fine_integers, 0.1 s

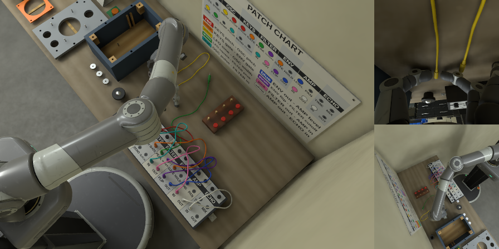R 640 64 8, -39 6 -92, -35 -93 8, 16, tips 0 -21 158, 30 124 157, 0 18 160, -30 124 157. Base. Camera 311 -425 1184, 23 22 -95, 66 -75 -2
63957,6444,774,30126,-5668,-6356,1637,0,-2133,15787,3035,12439,15708,0,1834,16025,-3034,12434,15666,0,0,0

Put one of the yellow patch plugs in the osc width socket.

63902,6384,430,30134,-5671,-6336,1622,0,-2176,15836,3034,12445,15725,0,1870,16026,-3034,12438,15660,-3,0,-3
